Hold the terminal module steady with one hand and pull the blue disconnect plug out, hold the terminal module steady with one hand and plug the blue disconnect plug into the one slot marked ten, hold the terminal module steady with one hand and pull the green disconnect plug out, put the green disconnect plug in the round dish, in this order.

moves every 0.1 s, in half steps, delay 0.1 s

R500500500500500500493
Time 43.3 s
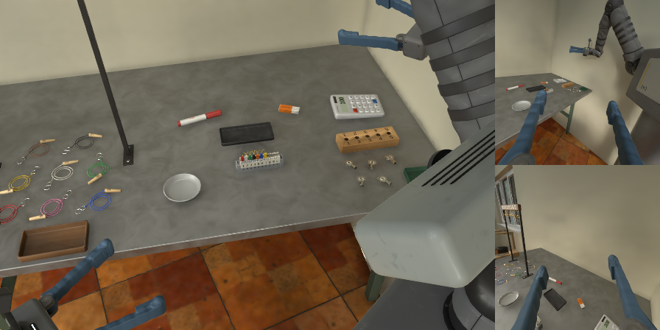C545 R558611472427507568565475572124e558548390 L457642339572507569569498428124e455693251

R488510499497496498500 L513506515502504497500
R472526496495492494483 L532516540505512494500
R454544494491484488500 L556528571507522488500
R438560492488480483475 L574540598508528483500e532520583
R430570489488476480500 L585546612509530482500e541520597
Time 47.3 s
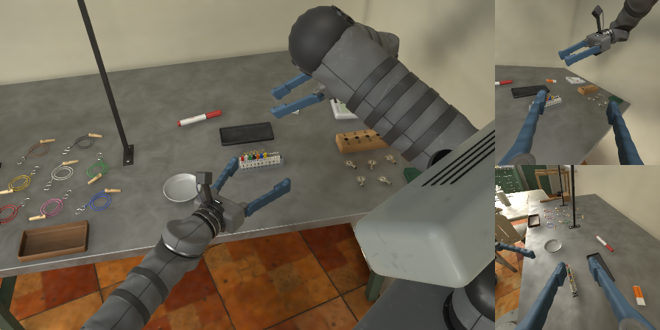C545 R514661464419557512506487599046e528581396 L505676422558511580581492442124e434658293

R469556494491484488500 L524536590482450519500e529402616
R463574492488480483500 L525548621476430527500e566384660
R462584491488478480500 L515558631471418534500e612394678
R466582491489478481500 L504558625469416537500e646420671
R471578492489480484500 L497550614470420535500e666460649
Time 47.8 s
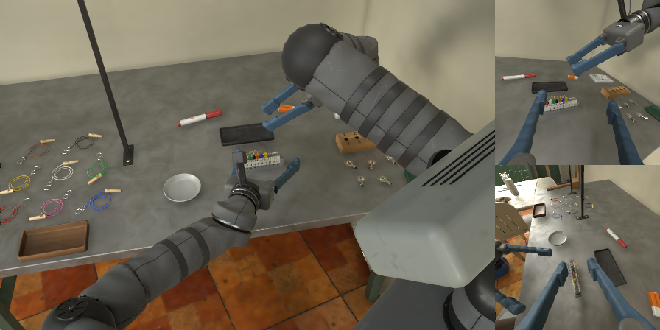C545 R508673463424565499493494600041e526589397 L509683442523528593597499477124e441642315

R479566494490484487500 L496538590475432529500e657494611
R486550495493488489500 L496526568480446522500
R492530497 L497516540487464513500
hold
hold
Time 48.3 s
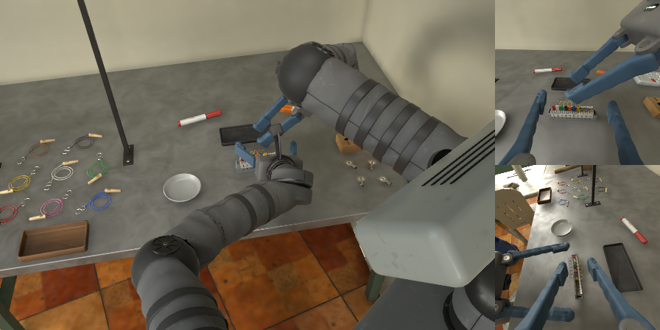C545 R504684462430571488483500599041e524599400 L507690458480541589598515515124e469639337

R500502500
hold
hold
R496514492500500500482 L494518498
R492526484500500500468 L488536499
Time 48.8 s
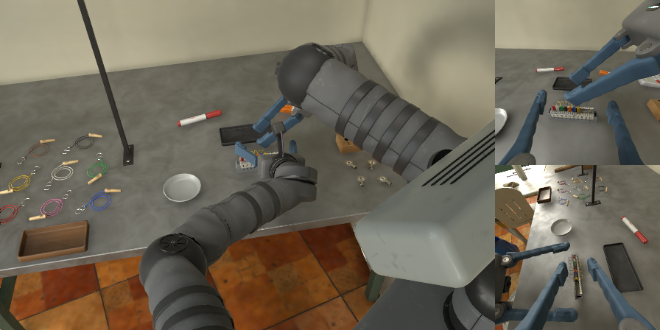C545 R504685462430571488483500599041e524599400 L507690458478542588597515517124e471639338

R490540480 L486554502
R492544484 L488556506
R496538489 L495548509
R498532493 L497536510499502502500
hold
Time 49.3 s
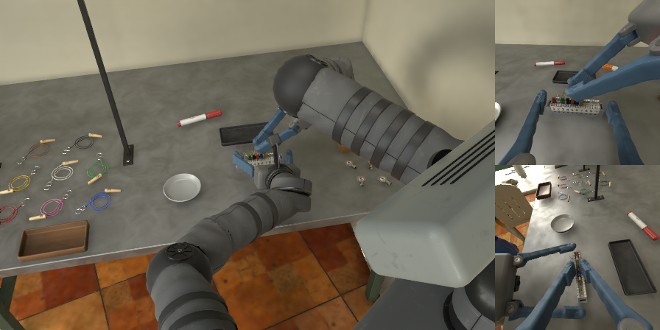C545 R503692458430571488483500599009e522603399 L505700459478542588597515517124e473644338

hold
L499504502500500500500
L499502502500500500460
L500500500500500500460
L500500500500500500460
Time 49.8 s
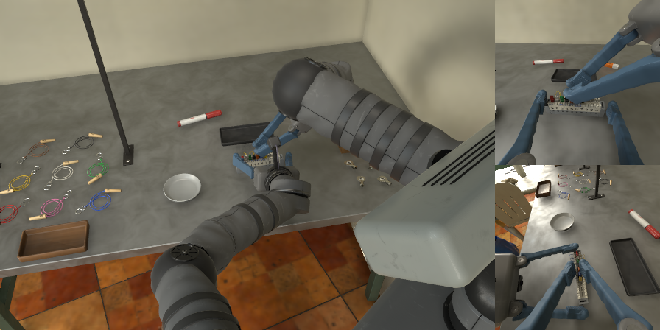C545 R503694458430571488483500599009e522605399 L505702460479542588597516516124e475645338

hold
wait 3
L500500500500500500460
L500500500501500498490
L500504500501500498490
L500508500500500497490
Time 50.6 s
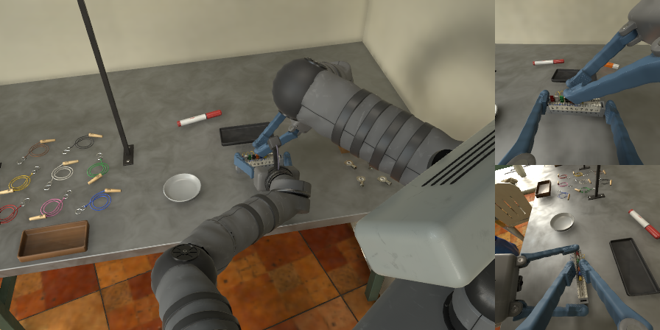C545 R503694458430571488483500599009e522605399 L505702460478542588597516516115e475645338

L500508500498500499500
hold
hold
L500508500
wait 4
R500508503
R500516503
R500520503
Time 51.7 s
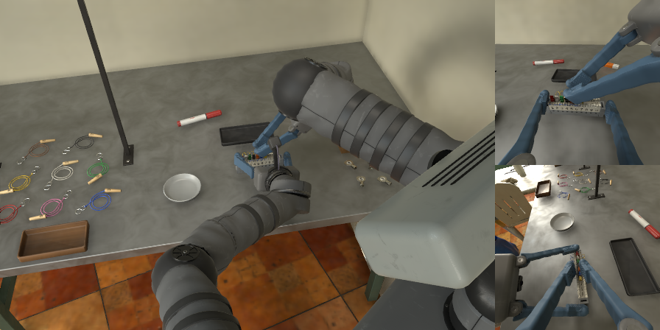C545 R503694458430571488483500599009e522605399 L505702460478541588597516516115e475645338

R499518502
R499512502500502500500
hold
hold
R500502500
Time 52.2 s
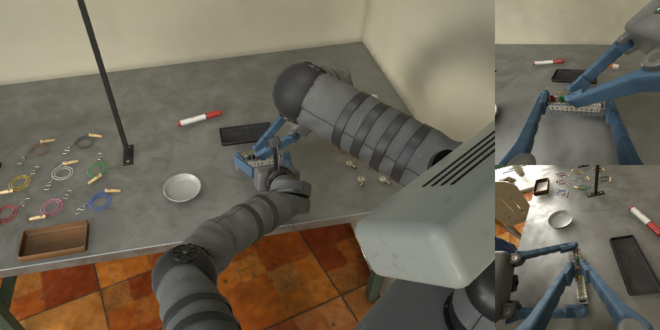C545 R503697458430571489484500599009e522607400 L505702460478541588597516516115e475645338

hold
hold
hold
hold
R499502502
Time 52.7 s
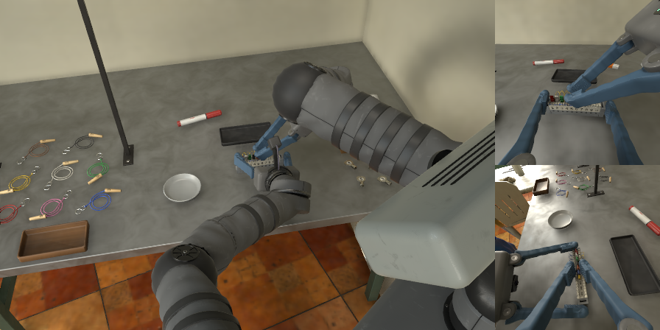C545 R503697458430571489484500599009e522607400 L505702460478541588597516516115e475645338

R499502502500500500495
hold
hold
hold
hold
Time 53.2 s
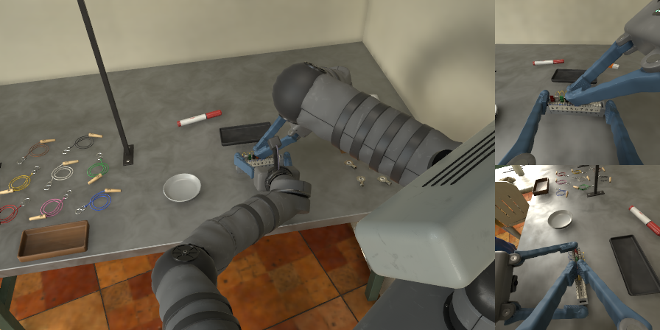C545 R503697459430571489484500599001e522607400 L505702460478542588597516516115e475645338

hold
R500496500
R500492500
R500484500
R502474501
R500466503
R502464501
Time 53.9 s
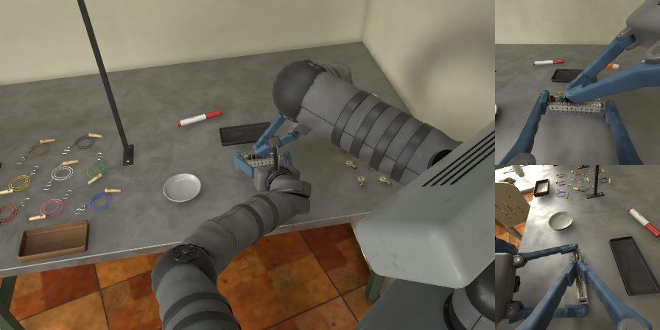C545 R503695459430571489484500599001e522606399 L505702460478542588597516516115e475645338

R502466501
R507468501
R520474503
R536484505
R547494508
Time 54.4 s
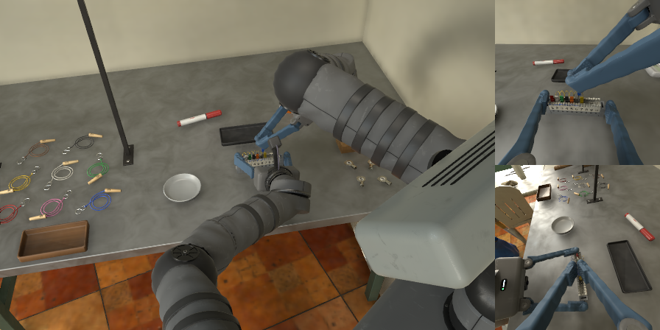C545 R504688459430571489484500599001e522601398 L505702460478542588597516516115e475645338

R549506508
R538518507
R525526504
R512528501
R504526501
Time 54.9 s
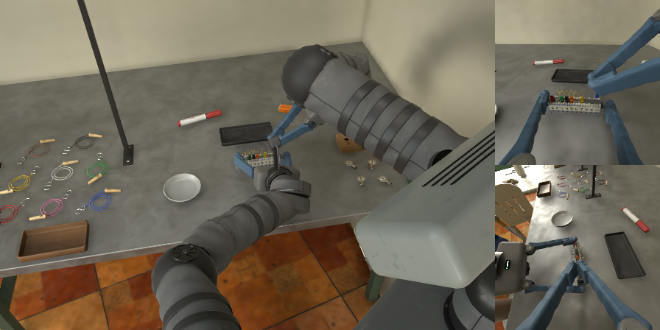C545 R512690460430571489484500599001e526601403 L505702460478542588597516516115e475645338

R502520501
R500514500
hold
hold
hold
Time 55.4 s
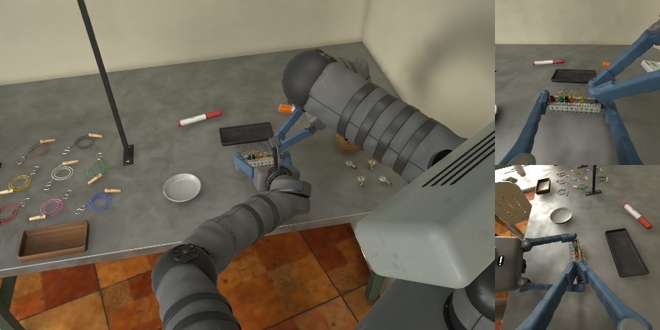C545 R512693460430571489484500599001e526604404 L505702460478542588597516516115e475645338

R500502500
R499504502
R499506502
R499508502
R502510501
R502510501
hold
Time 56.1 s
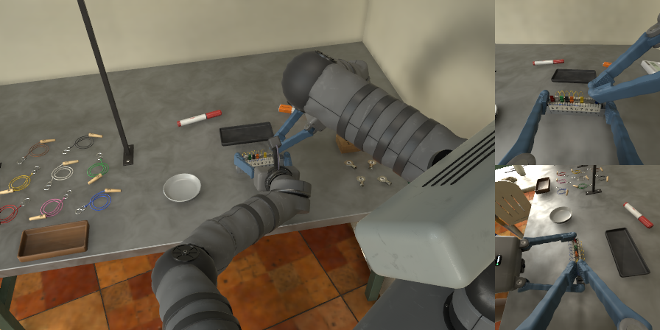C545 R512694460430571489484500599001e526605404 L505702460478542588597516516115e475645338

hold
hold
R500508500
R500512500
R500516500
R500518500
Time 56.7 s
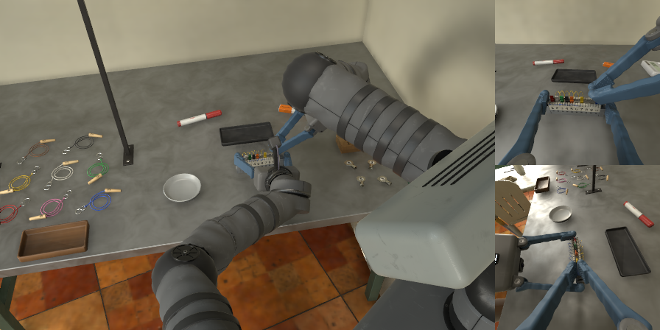C545 R513696460430571489484500599001e526605404 L505702460478542588597516516115e475645338

R500516500
R498516499
hold
hold
R498504499
